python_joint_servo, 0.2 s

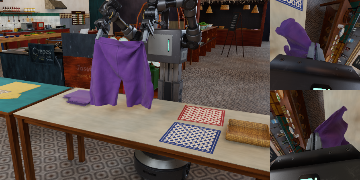R joints 133 22 -112 86 -69 4 56, 679 -195 538, 65 1 -76, -75 -14 -64, 4. L joints 142 8 -123 91 -67 11 83, 639 140 538, 63 14 -76, 77 4 64, 6. Torso joints 805. Base. Camera 1982 888 689, -82 -50 -29, -52 85 0
right.servo_j([2.329, 0.382, -1.958, 1.505, -1.201, 0.075, 0.985])
right.gripper.move(0.004)
left.servo_j([2.484, 0.136, -2.147, 1.584, -1.169, 0.189, 1.451])
left.gripper.move(0.006)
torso.move(0.805)
base.move(0.000, 0.000, 0.000)

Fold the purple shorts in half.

right.servo_j([2.330, 0.383, -1.957, 1.507, -1.201, 0.073, 0.986])
right.gripper.move(0.005)
left.servo_j([2.485, 0.137, -2.146, 1.585, -1.169, 0.189, 1.452])
left.gripper.move(0.007)
